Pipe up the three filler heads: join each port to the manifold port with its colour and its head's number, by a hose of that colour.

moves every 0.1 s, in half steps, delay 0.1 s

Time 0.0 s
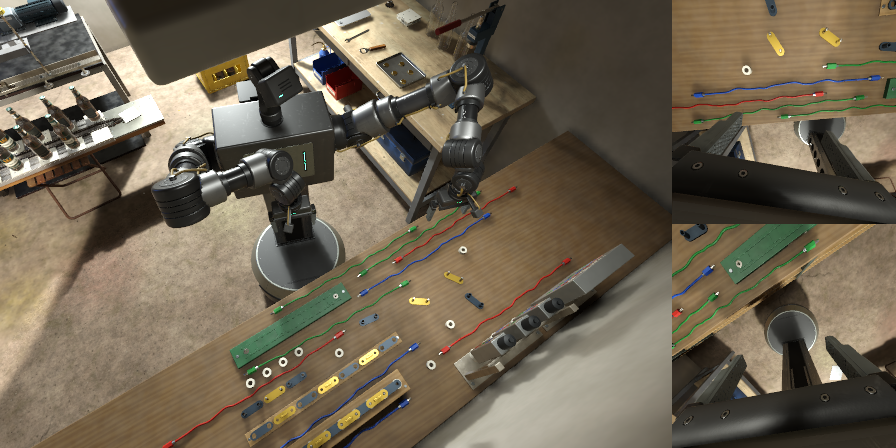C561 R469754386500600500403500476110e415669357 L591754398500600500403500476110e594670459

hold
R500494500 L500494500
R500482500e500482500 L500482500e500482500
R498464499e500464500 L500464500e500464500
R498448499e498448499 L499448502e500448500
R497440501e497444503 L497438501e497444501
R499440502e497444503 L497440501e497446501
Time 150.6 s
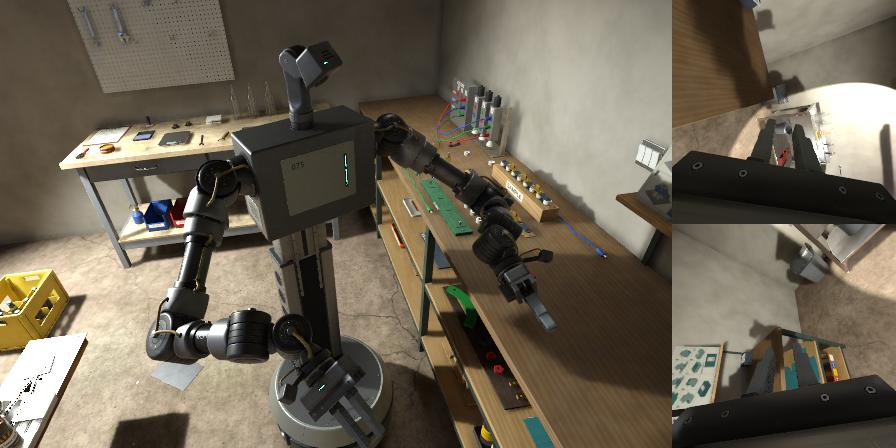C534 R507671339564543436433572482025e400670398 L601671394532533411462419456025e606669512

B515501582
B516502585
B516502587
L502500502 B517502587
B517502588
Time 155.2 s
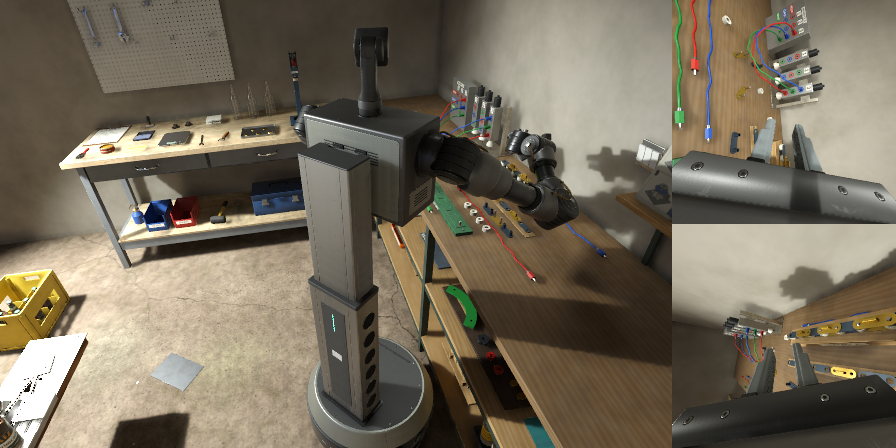C534 R670671614542543580537572442025e648670499 L588671687574533558554419478025e472669655

hold
hold
hold
R515514482498510502500 B500500500
R531528463497522505503
R544542445497532505500
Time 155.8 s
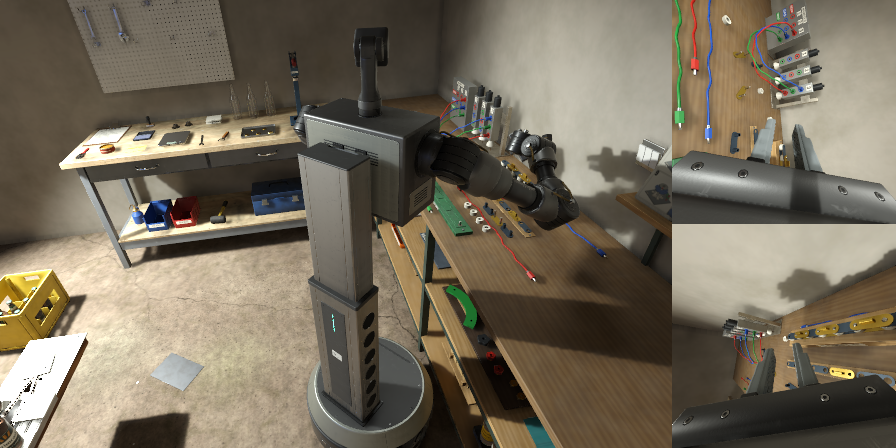C534 R671673611545544578534572440025e647670498 L589671687574533558554419478025e472669655

R550544438497538507500
R553550436495540507500e494514471
R555550435495540507500
R555550433493540507500
R553550432495542507500
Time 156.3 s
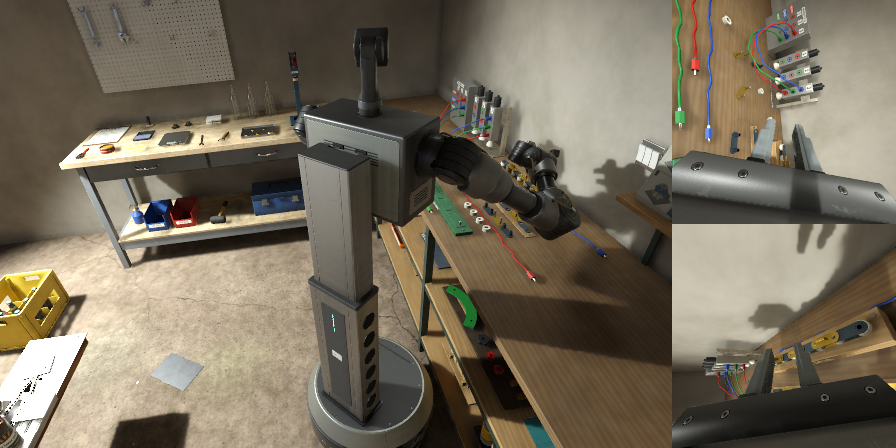C534 R683683598563549560511571431028e646674492 L588671687574533558554419478025e472669655

R553548432493542507503
R550550430493540507500
R548546430493540509500e497504490
R544548429491540509500
R542548429489540510500
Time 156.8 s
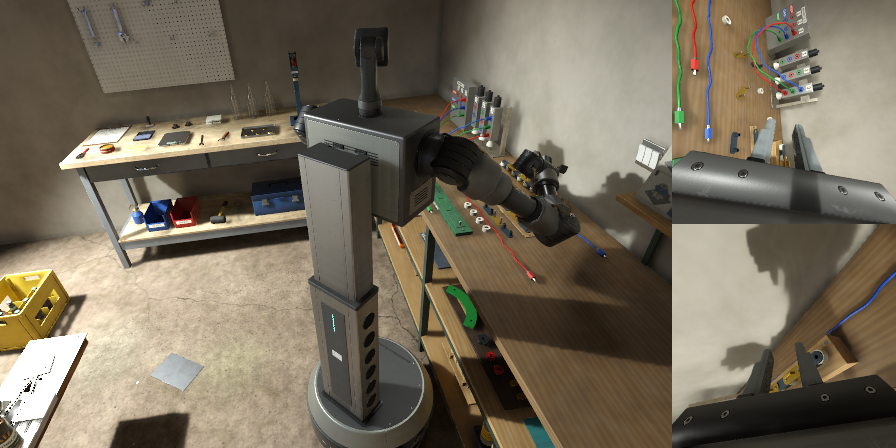C534 R695695581575556535483567428031e644676488 L589671687574533558554419478025e472669655

R538548430489538510500
R538546428487538510500
R536546426488538512500
R532546427486538514500
R528544427486536514500
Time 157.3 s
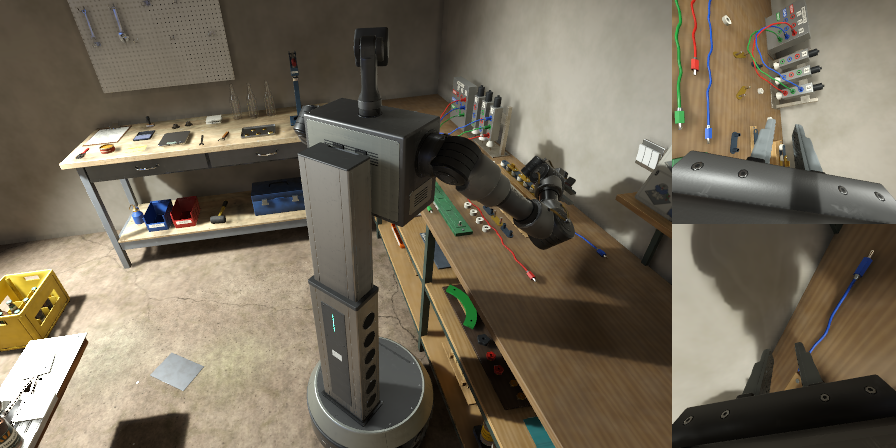C534 R704706565576565506456558432031e642679488 L589671687574533558554419478025e472669655

R525544426484536514500
R523542426484534514500
R521540426484534514500
R520538428484534516500
R518538429482534517500
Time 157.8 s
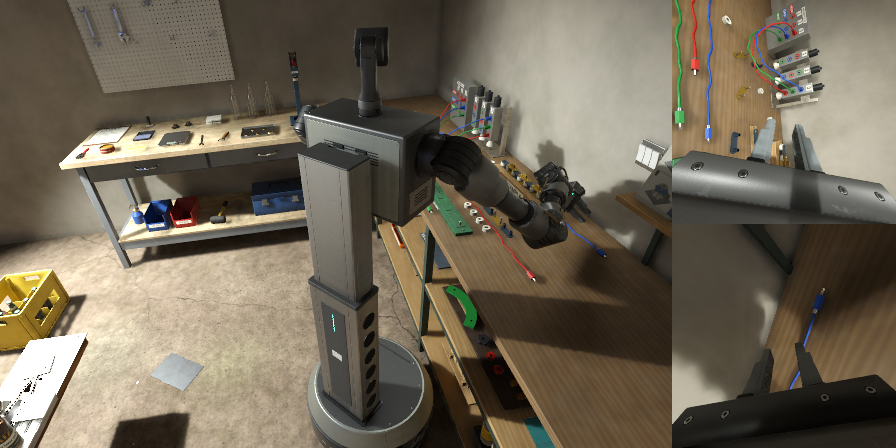C534 R709716547565572477431543441031e639682491 L589671687574533558554419478025e472669655

R518538429482534517500
R516538429482534517500
R516536431484532516500
R513532439488528514500
R510524456491520509500
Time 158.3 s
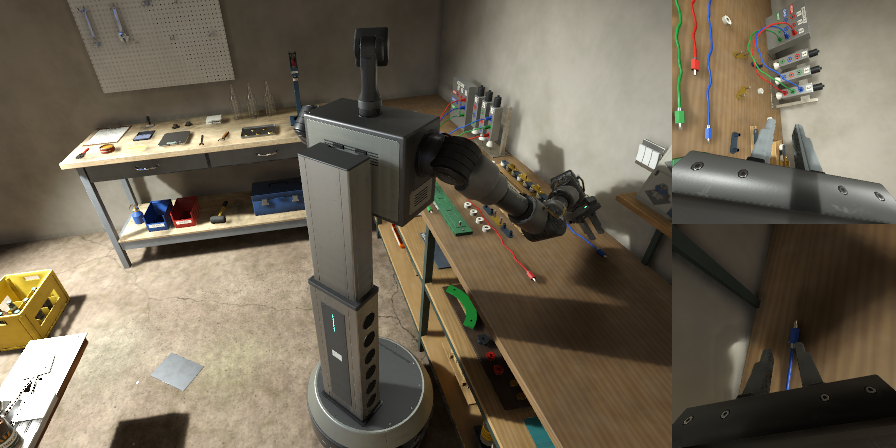C534 R714725531545575452413525458031e640680497 L589671687574533558554419478025e472669655

R504512475495512505500
hold
R500500498
R500500500
hold
R503510495497500507500
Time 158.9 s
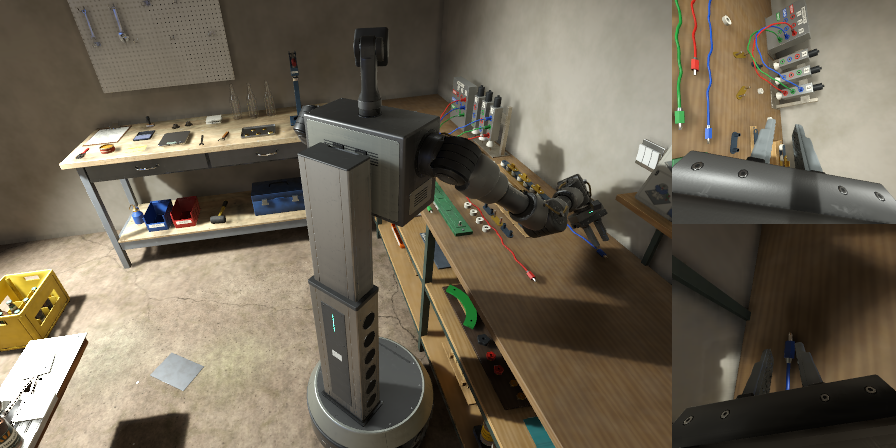C534 R714727526539575446409521464031e642678499 L588671687574533558554419478025e472669655

R508530489494500515500
R510544486493500519500
R507548491494500513500
R503536495497500507500
R502520498
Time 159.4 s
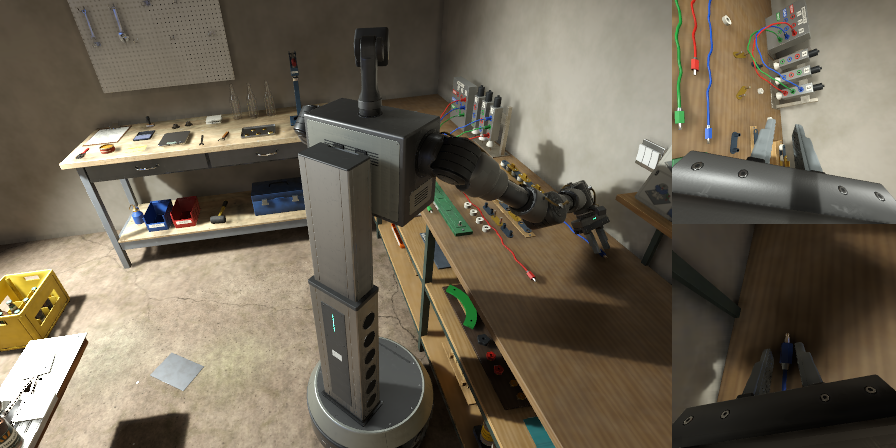C534 R716735524531576443408510463031e643675505 L589671687574533558554419478025e472669655

hold
hold
hold
R500500500500500500469
hold
hold
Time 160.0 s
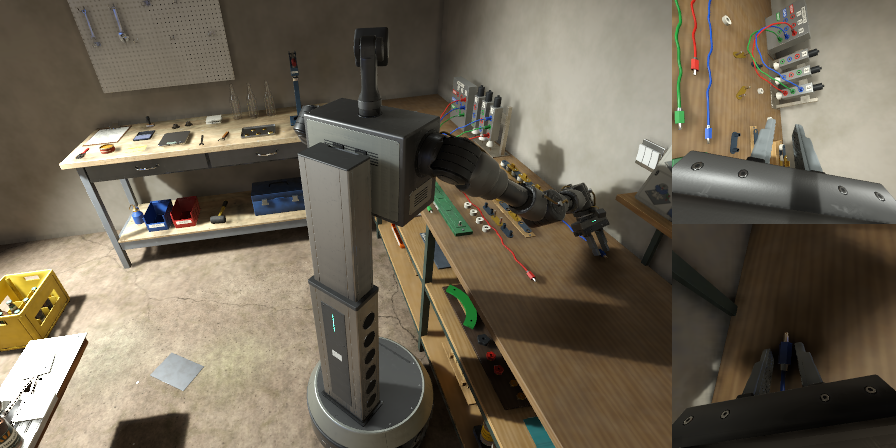C534 R716736524531576443408510463031e643674507 L589671687574533558554419478025e472669655

hold
hold
hold
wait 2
R496480503502500500500
R490460503506498499500
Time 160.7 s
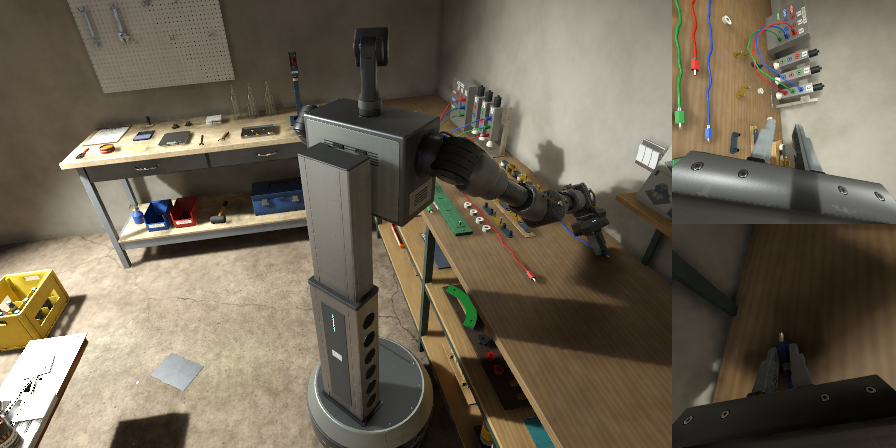C534 R716736524531576443408510463016e643674507 L588671687574533558554419478025e472669655

R476440503513494494500
R460438500516492487500
R437446497522490483500
R421460497524490482500e433574429
R409474497524488482500
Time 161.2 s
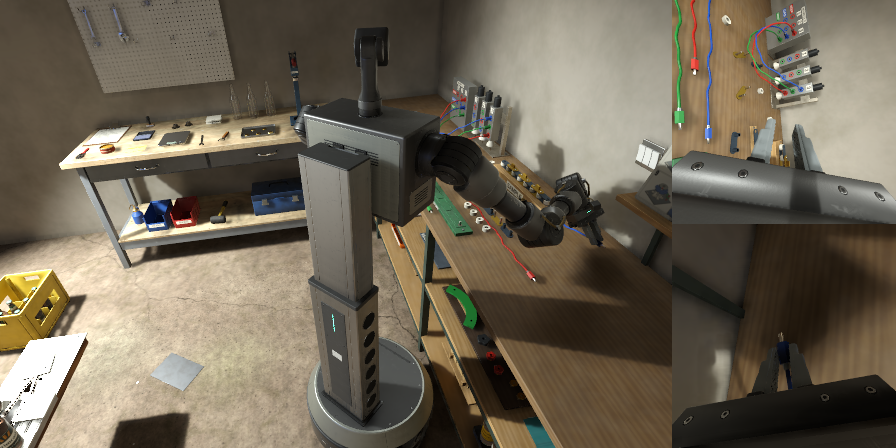C534 R708724525541580455411522460016e637684493 L589671687574533558554419478025e472669655

R405482500524488482500
R401488500524488482500
R401488500524488484500
R401490502524488484500
R406490504524490484500
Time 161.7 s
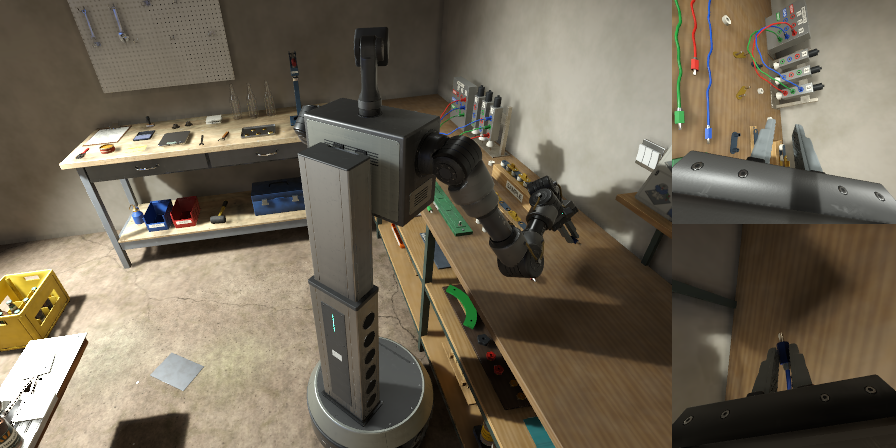C534 R686720525555580475420543458016e620698477 L589671687574533558554419478025e472669655

R422492503520492487500
R441494501515494490500
R470498500507496495500
R488500500
Re491506505
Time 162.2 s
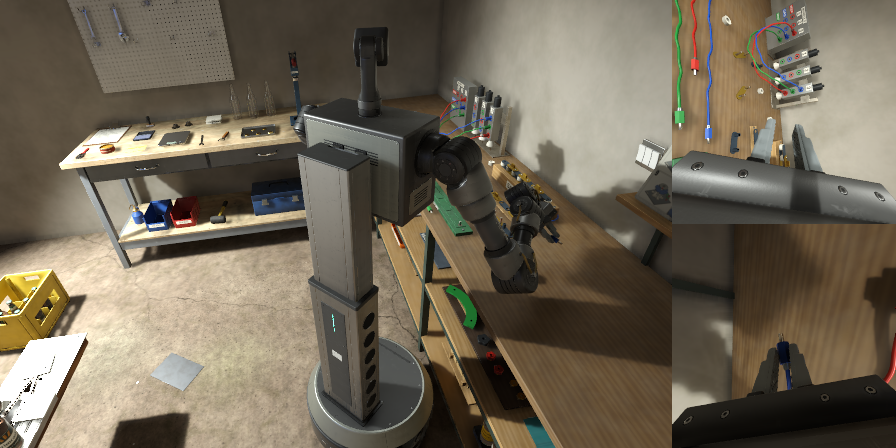C534 R671718525563577488427555460016e611701464 L588671687574533558554419478025e472669655

hold
hold
hold
hold
hold
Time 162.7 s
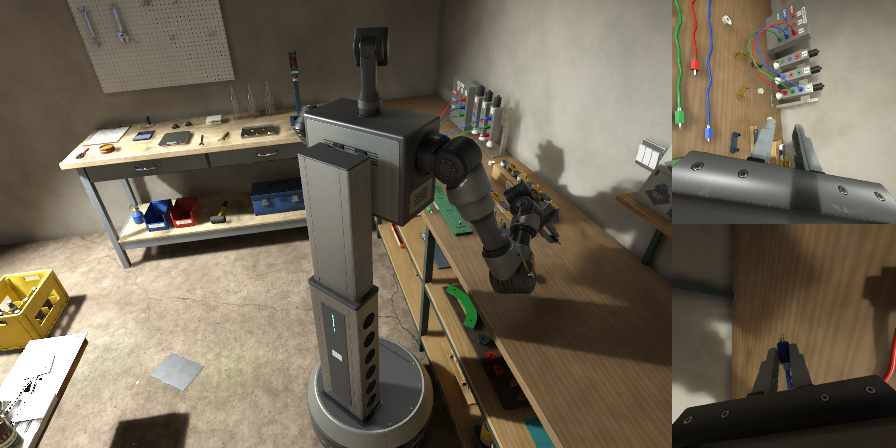C534 R671719525563577488426554460016e610701465 L588671687574533558554419478025e472669655

hold
hold
hold
hold
hold
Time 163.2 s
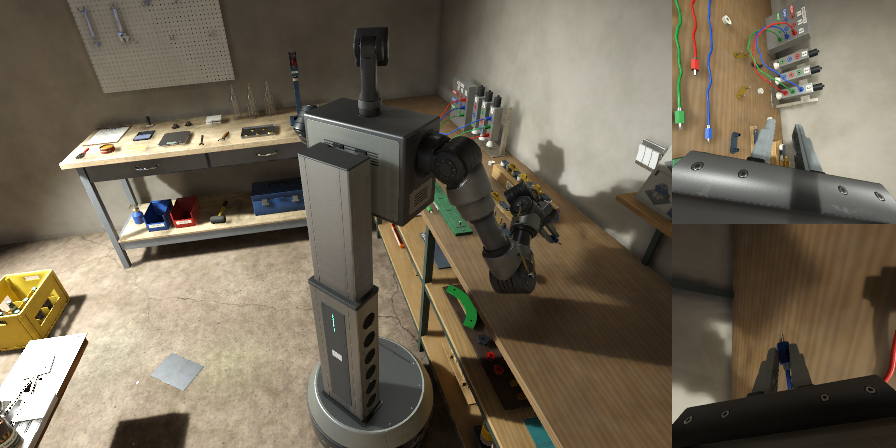C534 R671719525563577488426554460016e610701465 L588671687574533558554419478025e472669655

hold
B500500499
B500500494
B500500484
R500500500 B500500473
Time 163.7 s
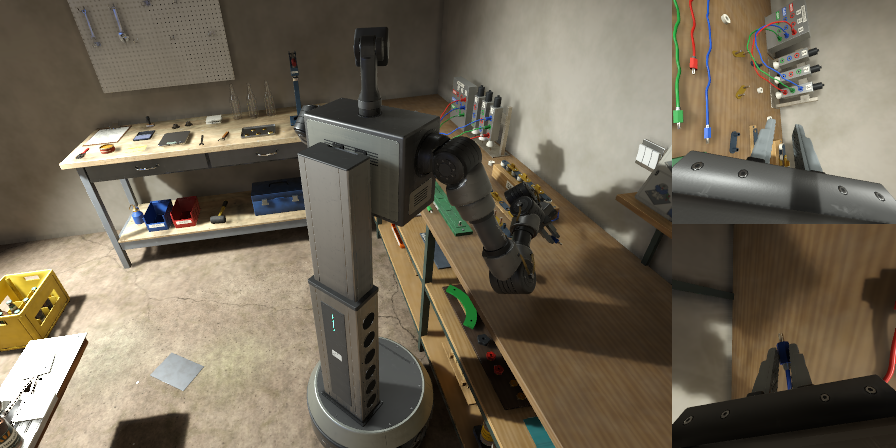C534 R671718524563577488426554460016e610701464 L590671686575533557554419477025e473669655

R502502498 L504500497 B500500462
B500500454
R499500496 L504500497 B500500444
L502498498 B500500437
B500500430
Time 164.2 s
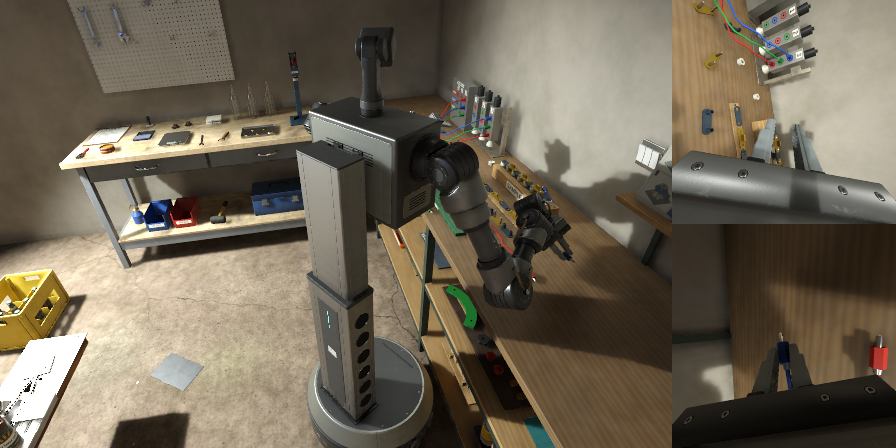C534 R670719498560577478421554472016e601701450 L616671671583533545549419469025e492669659

R500500498 B500500425
L502500498 B500500420
R500500498 B500500416
B500500414
B501500414
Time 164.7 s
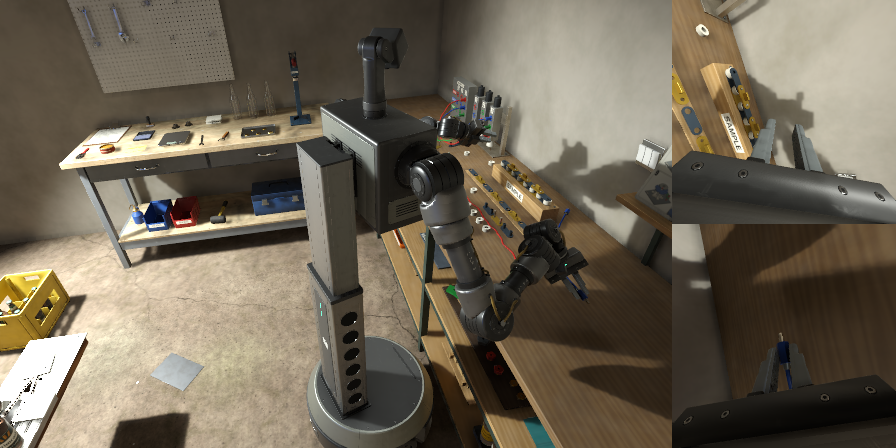C534 R658719454552577462416554495016e580701428 L654671635592533520539419457025e531669657

B501500415
B500500417
B500500420
B500500425
B500500430
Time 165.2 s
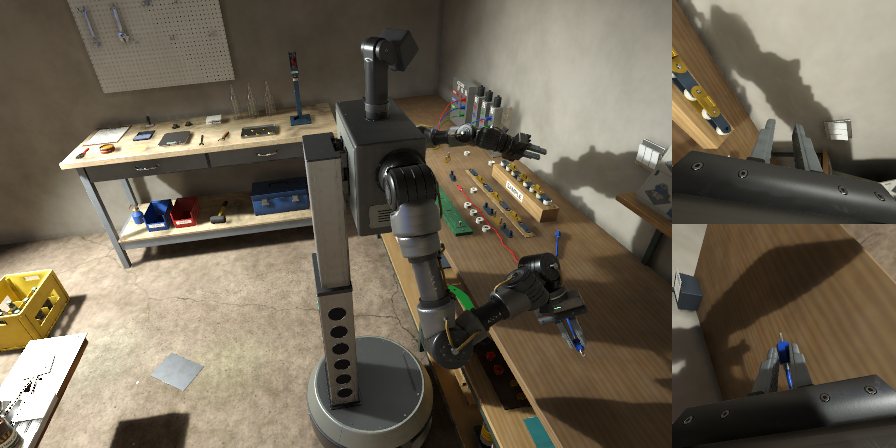C534 R633719413539577449418554520016e550701411 L682671588594533493525419447025e571669644

B500500438
L498500502 B500500446
B500500455
R500498502 L499500504 B500500463
R500498502 L499498504 B501500474
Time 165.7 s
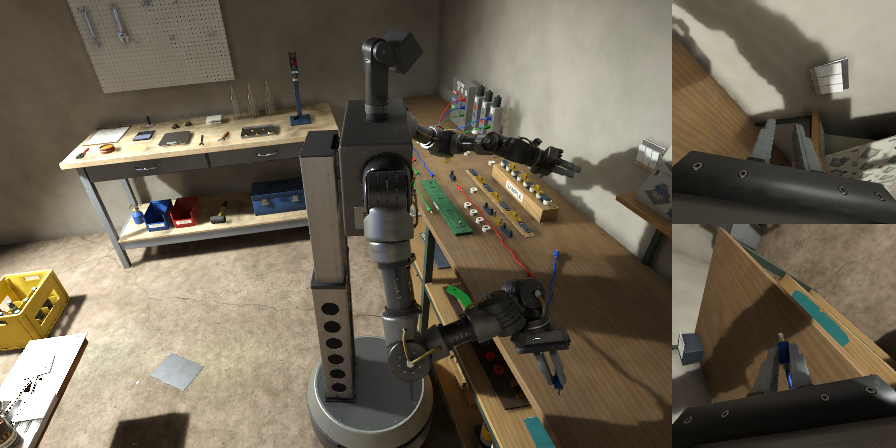C534 R610719390528577442424554536016e526701404 L692671552591533474514419443025e597669628

R503500504 B501500484
R505500503 L501500504
hold
hold
hold
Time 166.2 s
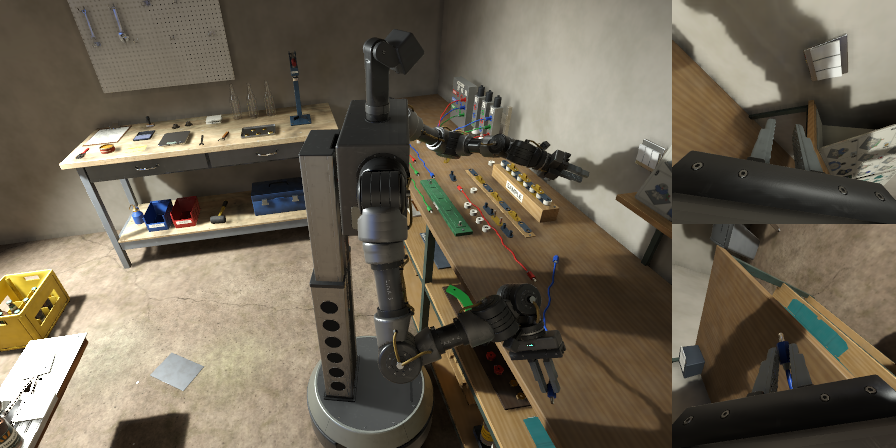C534 R606719386525577441425554539016e521701403 L694671545589533470511419443025e602669624

hold
hold
hold
L500526488505492507500
L498552476513482516500
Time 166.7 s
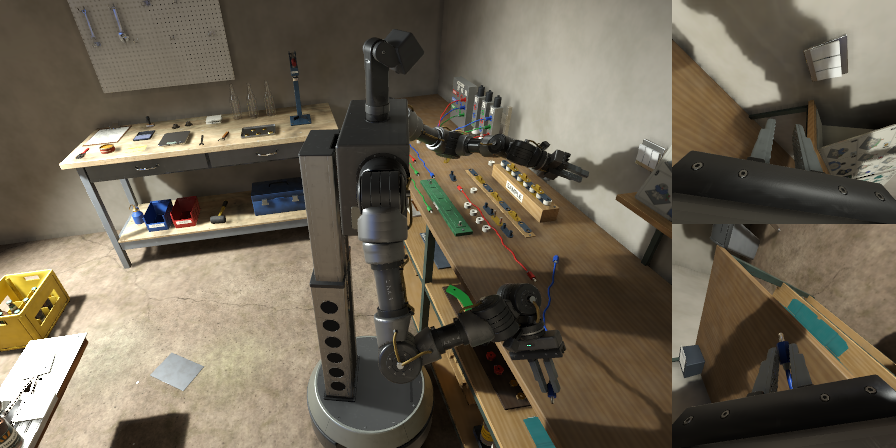C534 R606719386525577441425554539016e521701403 L694671545590534471512419443025e602669624

L498576462518474524500
L498580460520472525500
L496582460520470527500e528518403
L493580463520470527500
L488580461520470527500
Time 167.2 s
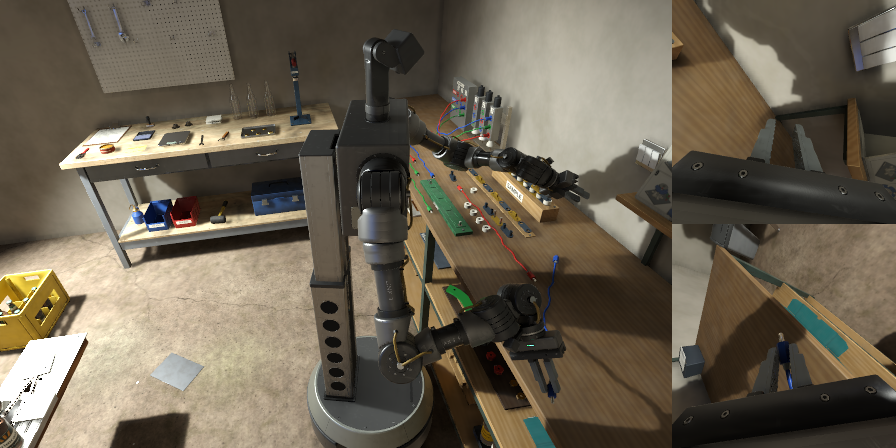C534 R606719386525577441425554539016e521701403 L693689537585553495538432437025e607674607

L480584460520472527500
L472582458520472527500
L464580459520470525500
L455580458520470525500
L448580459518470526500
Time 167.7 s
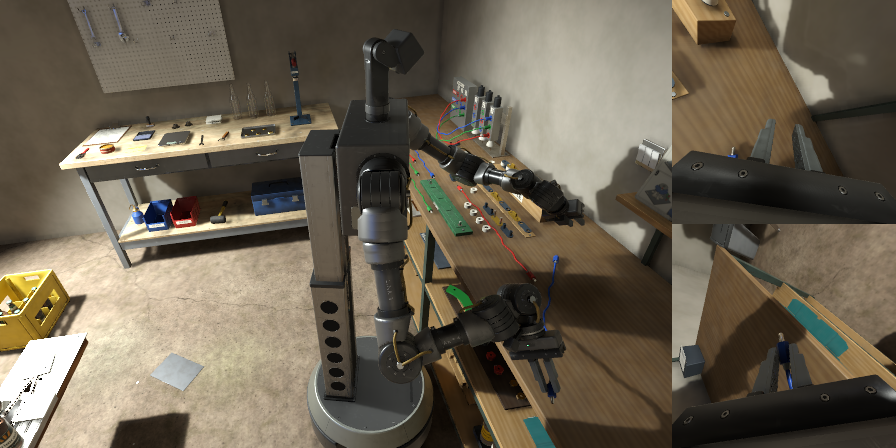C534 R606719386525577441425554539016e521701403 L688708528570568523565453440025e610677583

L441580458518472528500
L439578458518472526500
L446566465517476522500
L460548474513482516500
L478526485
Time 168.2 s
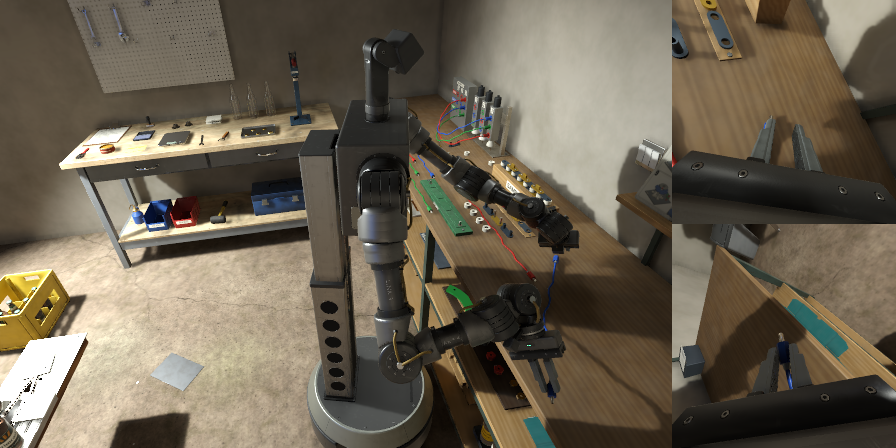C534 R606719386525577441425554539016e521701403 L675725519548574547584476452025e607678559

hold
L498502502500500502500
hold
hold
hold
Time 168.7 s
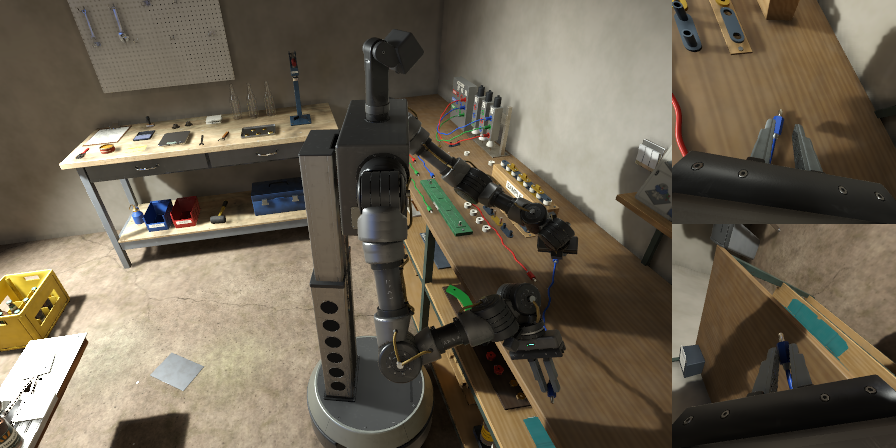C534 R606719386525577441425554539016e521701403 L673727518544575549586480453025e605677554

L503518506505502507500
L504536514509502517500
L506546513509502517500
L505542507
L502528502
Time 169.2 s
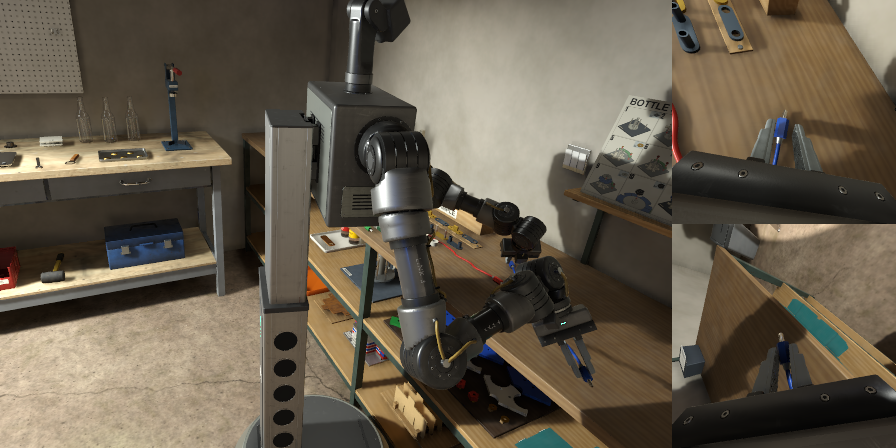C524 R634659430544577453417554511016e549641417 L654674578518576562598489484025e579615583

hold
hold
hold
hold
L500500498500500500475
hold
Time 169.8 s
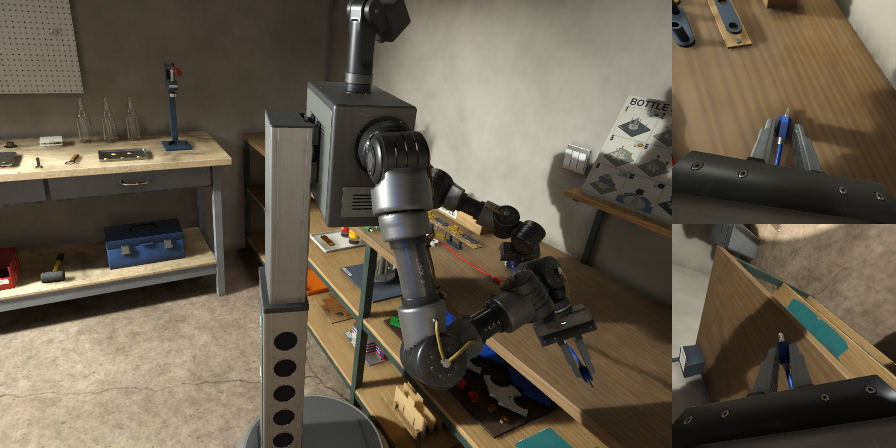C524 R634659430544577453417554511016e549641417 L654676578518576562598489484025e579615582

hold
hold
hold
hold
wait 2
R500482500 L500470500499502496500
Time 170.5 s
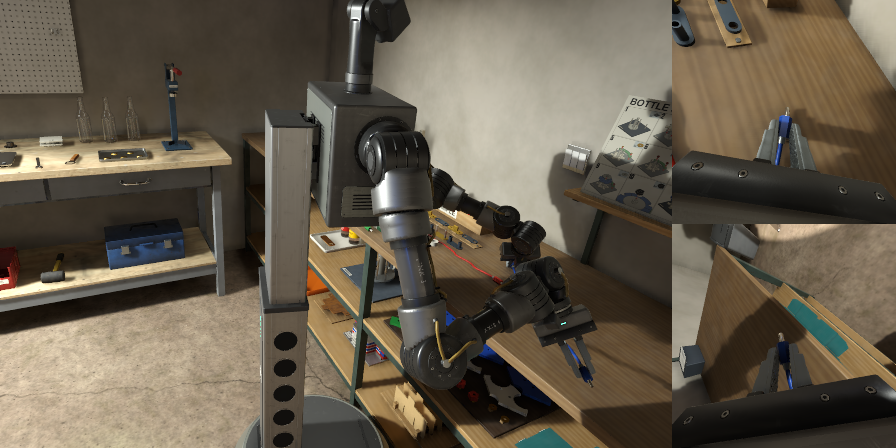C524 R634659430544577453417554511016e549641417 L654676578518576562598489484016e579615581

R500464502 L498440500497502493500
R503446507500498498500 L500412502498502489500
R509440514498496498500 L500404508498502487500
R530436531497488493500 L511402518496508481500
R553438550498478489500 L519408528495512476500
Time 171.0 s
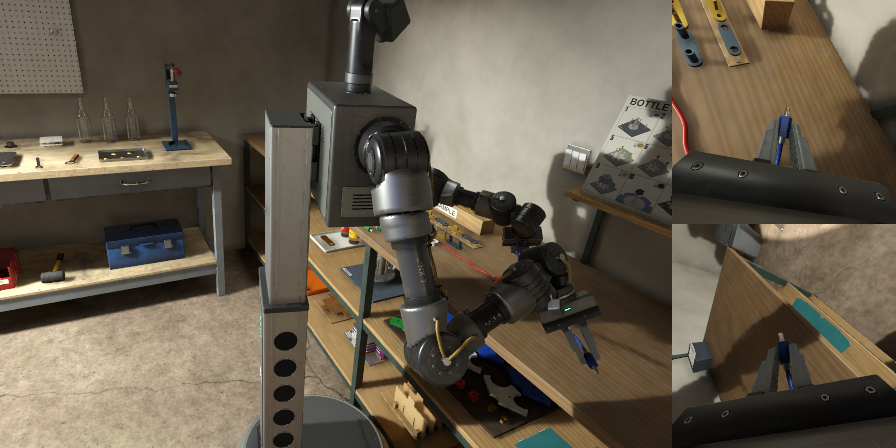C524 R636649431546576454417555509016e551643421 L654660578525576560597482482016e578617589

R572442568497468485500 L529418540493518474500
R580448579497464483500 L534432546493520474500
R581454582498462481500 L533442550493522474500
R579458583498462481500 L531448547493522474500
R577460583498462481500 L528450544493522476500
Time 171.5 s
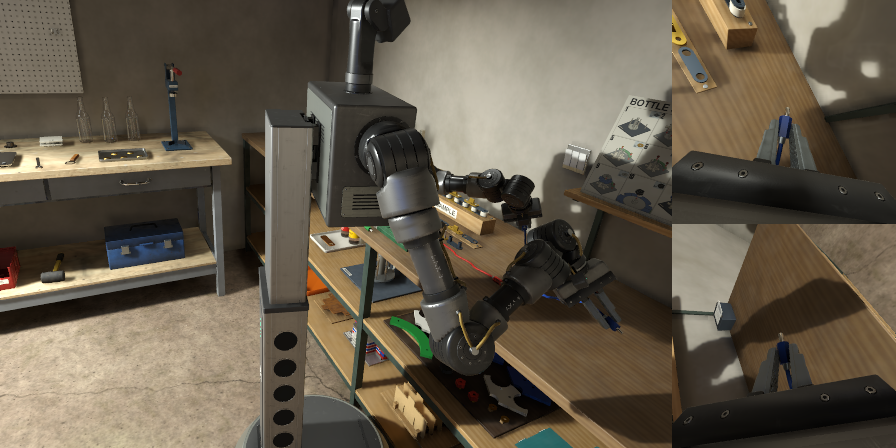C524 R653637447565568466425565487016e565640426 L661643587549571550587461470016e575617606

R571462584498462481500 L524452542493522476500
R564462585498462481500 L518452540493522476500
R560462586498460481500 L514452540493522474500e472494568
R556460585498460481500 L509452537493520474500
R552462586498460481500 L505450534493522474500
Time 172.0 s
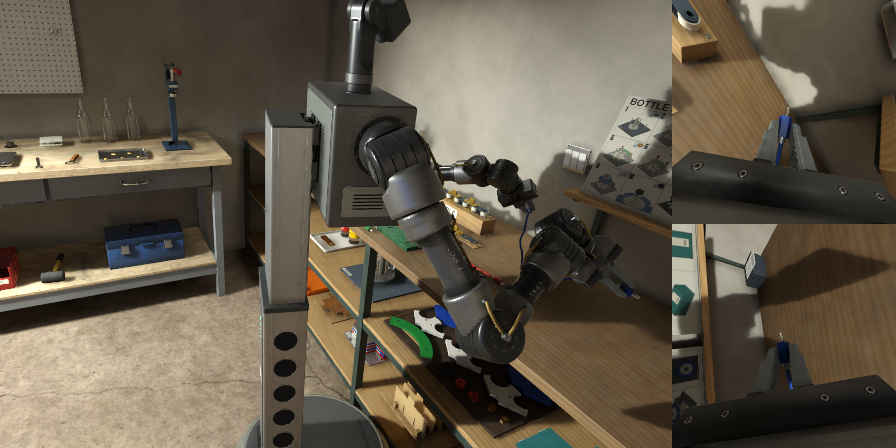C524 R668628467581557487442574465016e577633425 L665632597570562536571444458016e569618621

R546462585498462481500e560428457 L500452533491522476500
R540462584498462481500e555424458 L496452532493522476500
R537464581497460483500e547434471 L494452529493522476500
R534464582497460483500 L492452529493522476500
R534464582498460481500 L492452529493522476500
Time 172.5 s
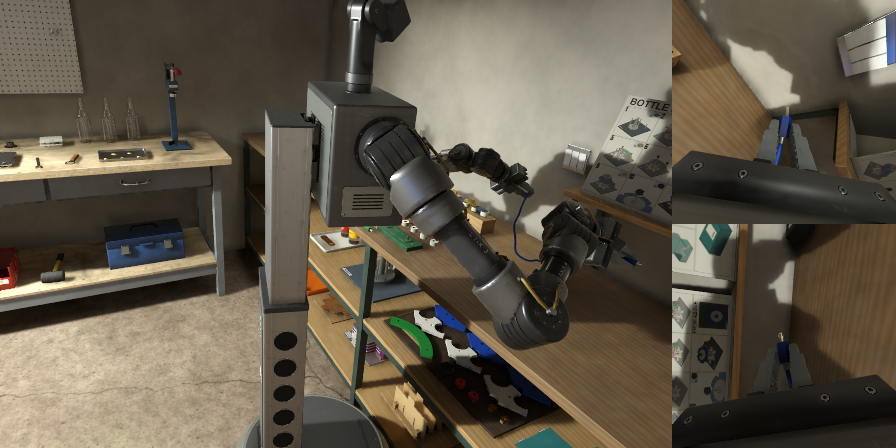C524 R679619486589544511467579449016e590618418 L665621604586548519551429452016e560616637

R532464582500462482500 L490452529493520476500
R529468569499468485500 L491460523494518478500
R520476553500476490500 L492468517495514485500
R511486529499486494500 L496482509498508491500e483490521
hold
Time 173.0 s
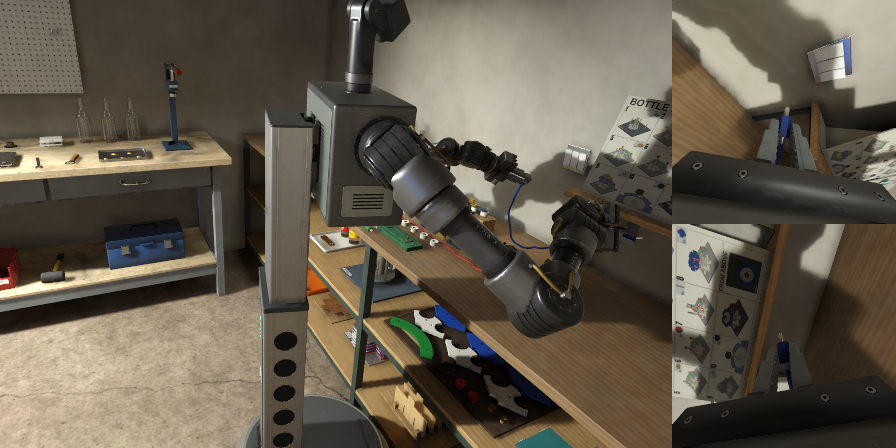C524 R685611502588534533490581442016e597613421 L663612610594534504532420450016e550614648

hold
hold
hold
hold
B499500498
B498500494
